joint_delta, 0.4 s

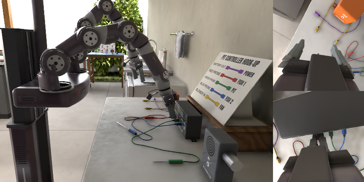R joints -19 55 11 78 -21 18 39, 587 -31 56, 34 0 -94, -1 -100 0, 13. L joints 20 19 16 116 -4 13 6, 437 332 174, 27 12 -96, 38 -92 0, 94. Torso joints 781. Base. Camera 322 -999 444, 7 96 -26, 100 -7 3

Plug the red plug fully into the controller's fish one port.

R505528482465522521473487 L499503500496497502503500 B500500500
